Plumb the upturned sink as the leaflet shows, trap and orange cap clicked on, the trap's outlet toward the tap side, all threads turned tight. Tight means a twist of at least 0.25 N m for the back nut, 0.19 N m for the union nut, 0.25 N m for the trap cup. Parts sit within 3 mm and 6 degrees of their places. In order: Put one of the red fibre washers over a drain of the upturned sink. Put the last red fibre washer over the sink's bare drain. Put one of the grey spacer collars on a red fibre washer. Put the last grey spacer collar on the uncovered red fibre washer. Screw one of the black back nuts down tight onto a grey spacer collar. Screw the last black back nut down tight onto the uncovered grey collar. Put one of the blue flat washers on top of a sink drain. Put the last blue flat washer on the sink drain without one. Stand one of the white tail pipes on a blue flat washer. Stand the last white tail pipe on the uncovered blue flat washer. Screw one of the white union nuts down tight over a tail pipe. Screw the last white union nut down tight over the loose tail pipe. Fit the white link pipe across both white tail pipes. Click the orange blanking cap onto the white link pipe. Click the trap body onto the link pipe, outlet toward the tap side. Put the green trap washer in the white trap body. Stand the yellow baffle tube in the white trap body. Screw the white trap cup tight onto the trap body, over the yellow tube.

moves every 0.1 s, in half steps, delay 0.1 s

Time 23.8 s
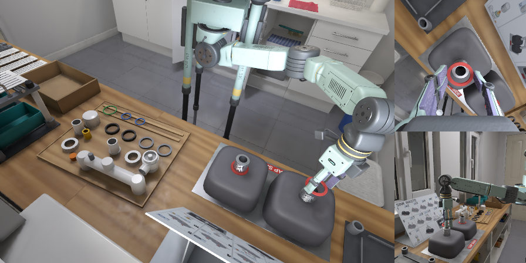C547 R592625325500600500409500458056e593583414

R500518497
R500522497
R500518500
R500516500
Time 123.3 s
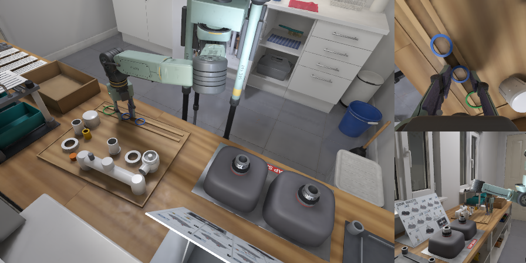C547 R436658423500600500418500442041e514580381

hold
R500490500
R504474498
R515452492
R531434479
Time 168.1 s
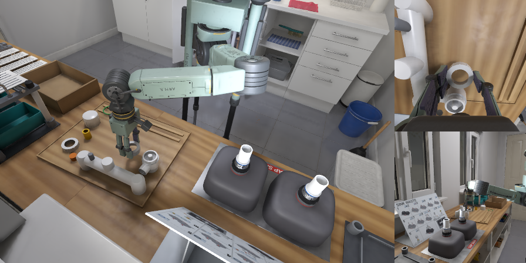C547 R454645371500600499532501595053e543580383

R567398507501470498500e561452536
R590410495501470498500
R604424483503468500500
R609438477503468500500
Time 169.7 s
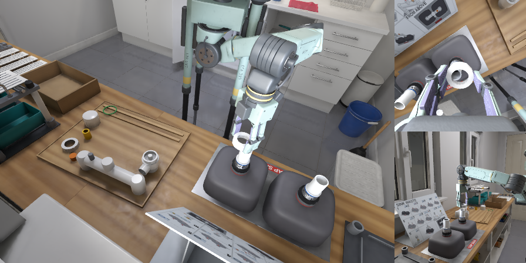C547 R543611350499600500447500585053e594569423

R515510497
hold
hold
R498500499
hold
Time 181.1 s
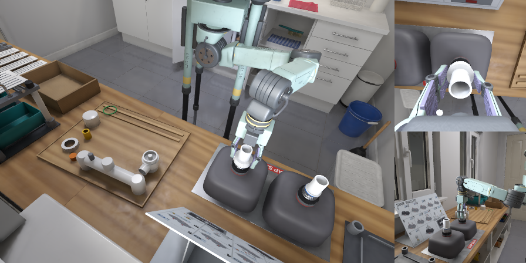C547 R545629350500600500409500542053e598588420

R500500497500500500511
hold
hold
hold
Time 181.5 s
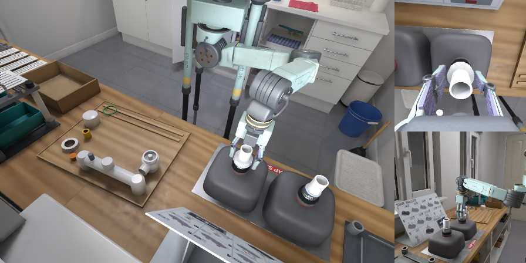C547 R545629350500600500409500542064e598588420

R499500502499492502500
R499500502500454500500e499484504
R500500500500414500500
R501500498500394500500
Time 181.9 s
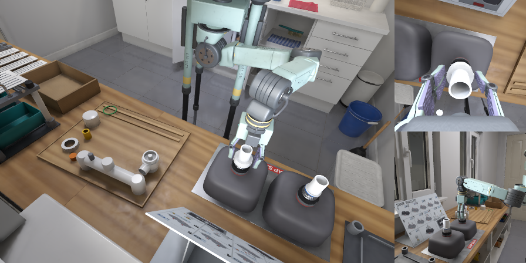C547 R545629350500600500402500520064e598587420

R500500500500392500500
R500500500500390500500
R500500500500392500500
R500500500500392500500
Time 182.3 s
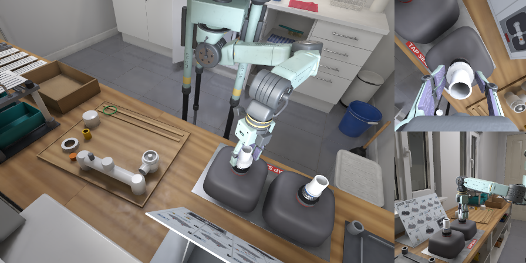C547 R545629350500600500423500436064e597580422

R500500500500390500500
R500498500500392500500
R500500500500390500500
R500500500500390500500e499490504
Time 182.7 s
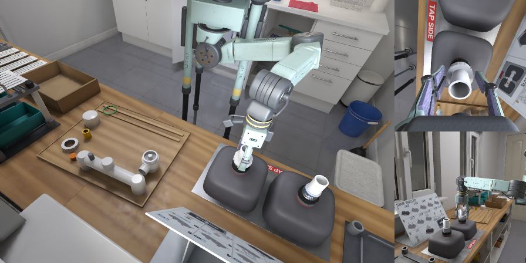C547 R545629350500600500493500400064e596574423

R500500500500392500500
R500500500500390500500e499492504
R500500500500392500500e502504501
R500500500500388500500
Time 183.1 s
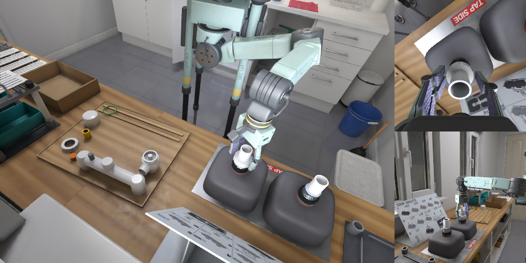C547 R545629350500600500568500426064e596573424

R500500500500392500500e502500501
R500498500500392500500e503506500
R500500500500390500500e502502501
R502502501500390500500e503506500
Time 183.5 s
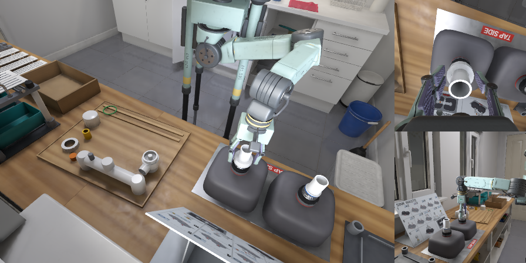C547 R545629350500600500599500487064e596573424

R500500500500388500500
R500500500500388500500e500500500
R500500500500396500480e501506498
R500500500500436500500
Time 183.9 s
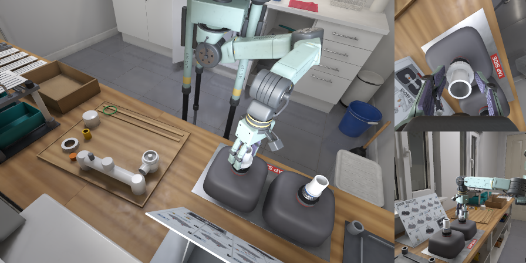C547 R545629350500600500577500563064e596573424

R500500500500478500500
hold
R498500499500500500500
hold
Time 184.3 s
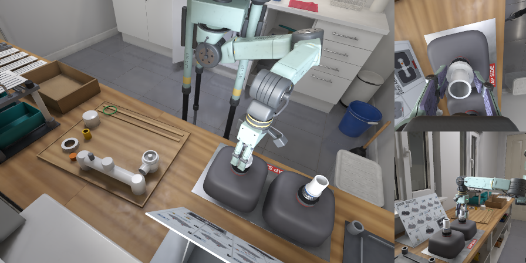C547 R545629350500600500564500577054e596573424

hold
hold
R500500500500508500500
R500500500500546500500
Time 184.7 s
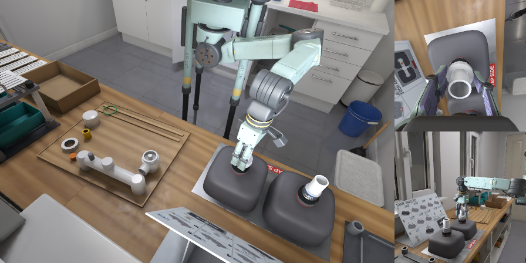C547 R545629350500600500565500576054e596573424

R498500499500586500500
R498500499500604500500
R500500500500608500500
R500500500500610500500
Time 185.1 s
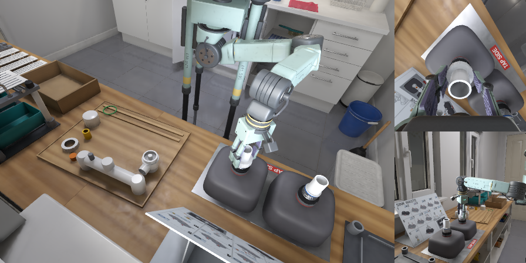C547 R545629350500600500597500525054e597577423

R499500502500610500500
R499500502500610500500
R500500500500610500500
R500500500500610500500e500502500
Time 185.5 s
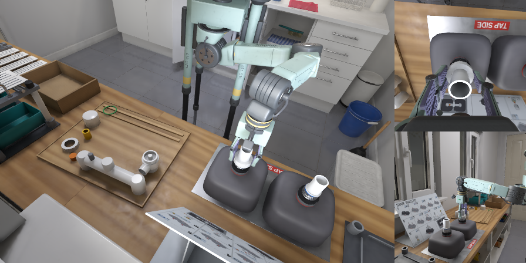C547 R545629349500600500585500447054e598583421

R502500501500610500500
R502500501500608500500
R502500501500612500500e500492503
R502500501500610500500
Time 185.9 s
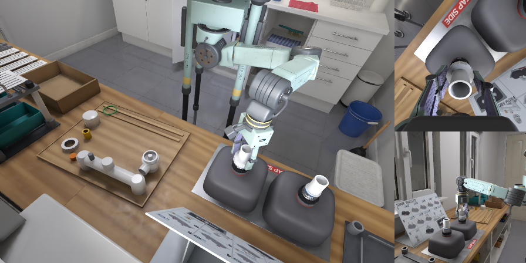C547 R545629350500600500521500402054e598585421

R503500500500610500500
R501500498500612500500e498498499
R501500498498612499500e497484503
R501500498498608499500
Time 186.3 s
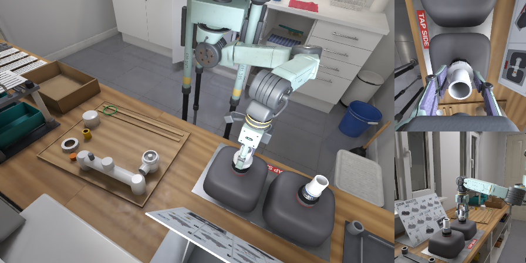C547 R545629350500600500443500418054e598584421

R501500498500608500500
R501500498500608500500e500494503
R501500498500610500500
R501500498500612500500e502502501
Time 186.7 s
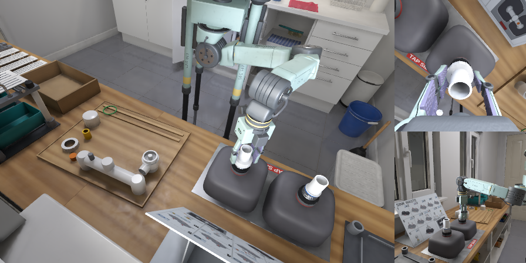C547 R545630350500600500401500483054e598584421

R501500498499604502500
R500500497499564502500
R500500497
hold
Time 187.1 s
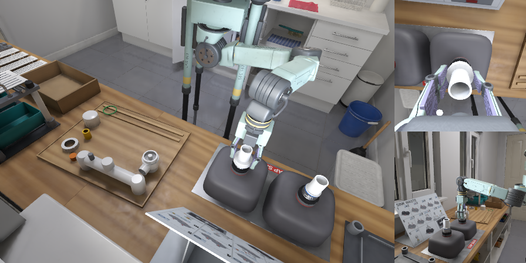C547 R545630350500600500409500542054e598586420

R500500497500500500500
hold
R500500497499498502510
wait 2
R500500500500500500500
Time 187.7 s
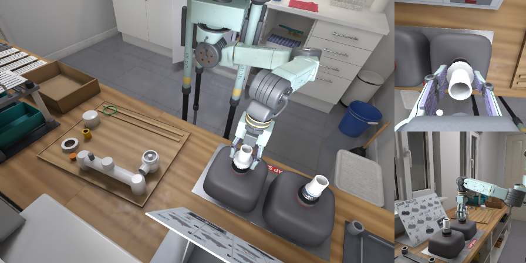C547 R545630350500600500409500542061e598586420

R500500500500492500500
R500500500500454500500
R500500500500414500500
R500500500500394500500
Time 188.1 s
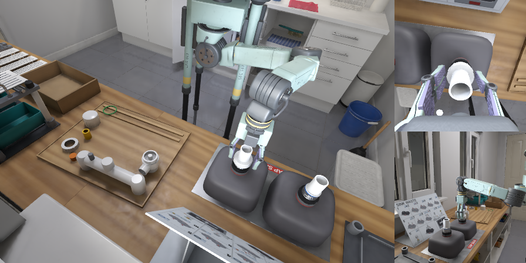C547 R545630350500600500404500529064e598585421

R500500500500390500500
R500500500500388500500
R500500500500388500500
R500500500500390500500
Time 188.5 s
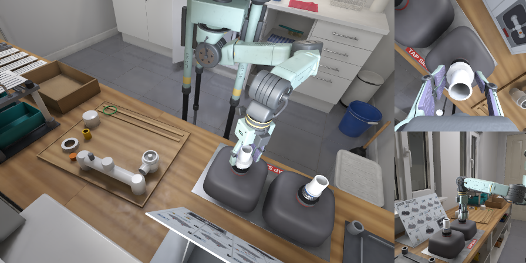C547 R545630350500600500412500452064e598580422

R500500500500388500500
R500500500499390502500
R500498500499390502500e498484506
R500500500500388500500e499496502
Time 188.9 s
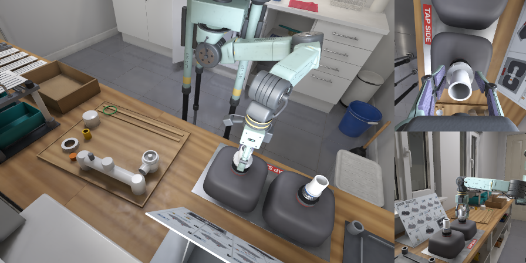C547 R545630350500600500474500403064e597575424

R500500500500390500500
R500500500500390500500e500502500
R500498500500388500500
R500502500502392501500e499494502
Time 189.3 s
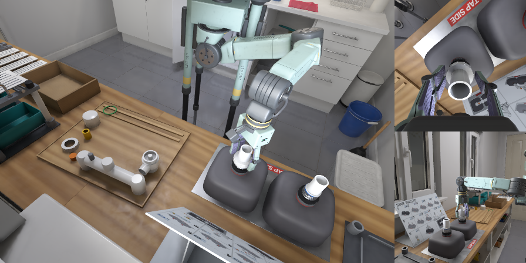C547 R545629350500600500553500415064e596573424

R500500500500390500500e503506500
R500500500500388500500
R500500500500390500500e502500501
R502500501500388500500e502502501
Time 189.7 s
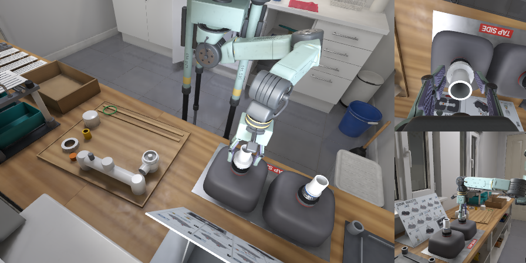C547 R545630350500600500598500479064e596573424

R500500500500390500500e502500501
R500500500500390500500e501506498
R500500500500388500500
R499500502500388500500e500502500
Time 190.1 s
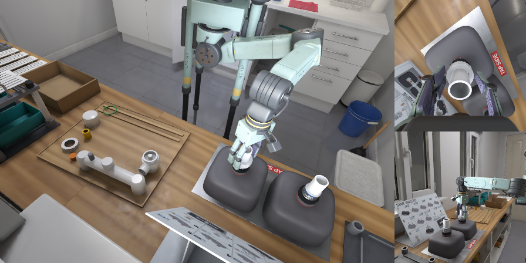C547 R545630350500600500582500557064e596573424

R500498500500398500480e501506498
R500500500500436500500
hold
hold
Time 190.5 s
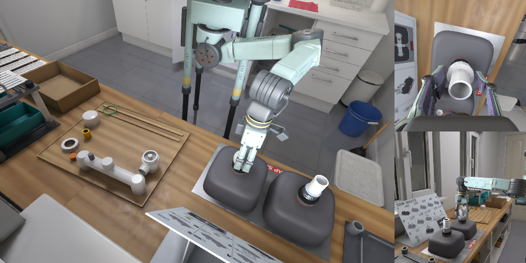C547 R545630350500600500527500596060e596573424

hold
R500500500500500500500
hold
hold
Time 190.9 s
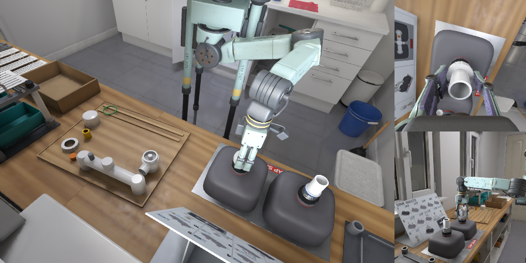C547 R545630350500600500525500597054e596573424

R500500500500508500500
R500502500500544500500
R500502500500586500500
R500502500500606500500
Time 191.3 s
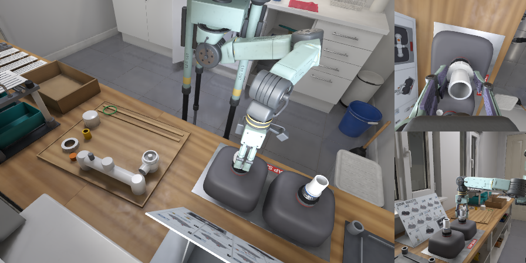C547 R545630350500600500538500593054e596574424

R500502500500608500500
R500502500500612500500
R500502500500610500500
R500502500500608500500e505534491
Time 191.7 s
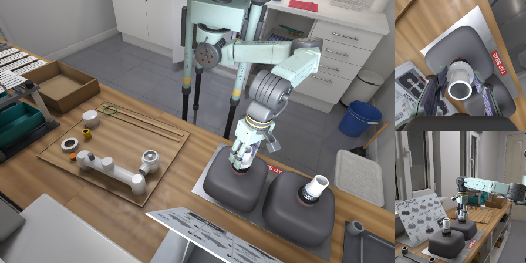C547 R545630350500600500596500528054e598581422

R500502500500608500500
R500502500500612500500e502502501
R500502500500610500500
R500502500500608500500
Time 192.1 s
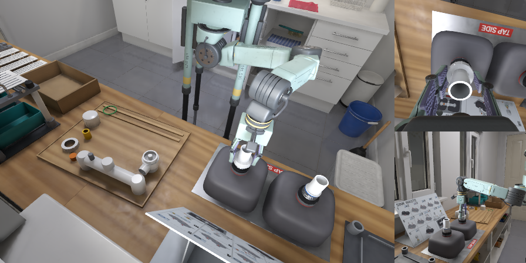C547 R545630350500600500591500458054e598584421

R500502500500610500500e500498500
R500502500500610500500e499484504
R500502500500608500500
R501502498500610500500
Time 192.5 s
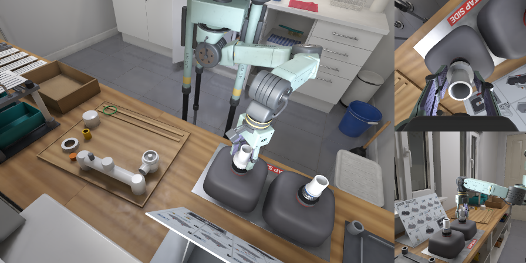C547 R545630350500600500524500403054e598584421

R501502498500610500500e500496503
R501502498500610500500
R501502498500608500500
R501502498500608500500e500498500
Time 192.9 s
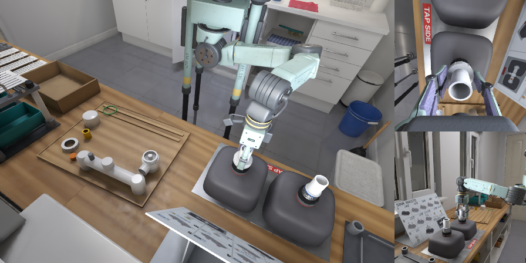C547 R545630350500600500446500416054e598585421

R501502498498610499500e499484504
R501502498498610499500
R501502498500602500500
R501502498500568500500
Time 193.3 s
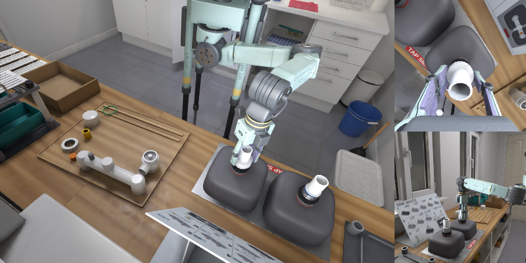C547 R545630350500600500405500469054e598584421

R500500500500528500500
hold
hold
R500500500500506500512
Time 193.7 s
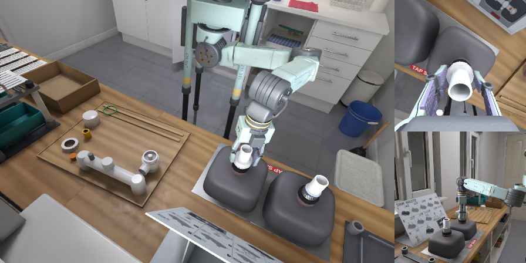C547 R545630350500600500400500496053e598586420

hold
hold
R500500500
hold
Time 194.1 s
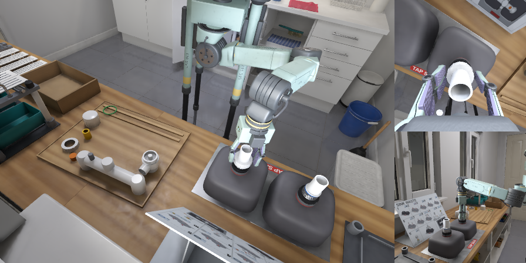C547 R545630350500600500400500498066e598586420

hold
hold
hold
R500488500
R500472500
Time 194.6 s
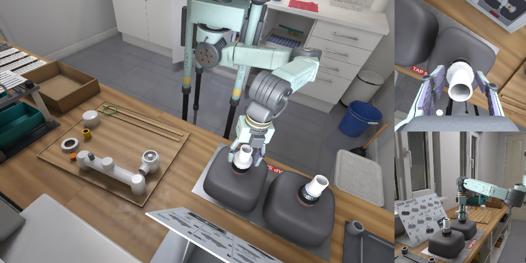C547 R545629350500600500400500499066e598586420

R500452500e490462502
R500436500e485436508
R496424502500490500500e481430507
R485426503500478500500e477442502
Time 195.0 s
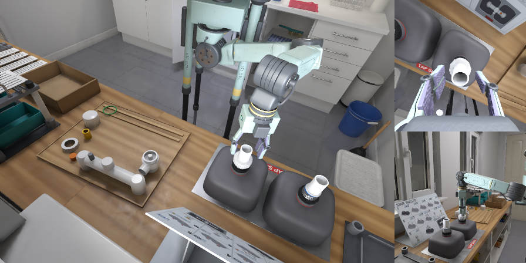C547 R544617350500600500400500496066e596575422

R453430510500462500500e471456488
R416440518500448500503e463460476
R390462527500438500500
R382488531501438498500e456470465
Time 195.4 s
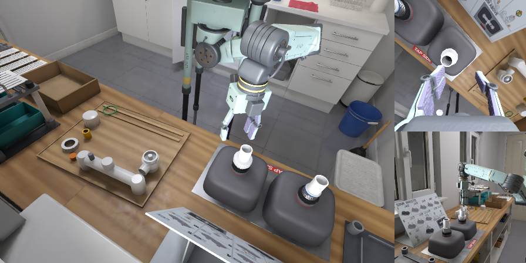C547 R532605352500600500405500467067e590568419

R377506534500436500500e454488456
R379516534502436501500e455506448
R380526537500434503500e451514443
R382532537499436502500e447514445
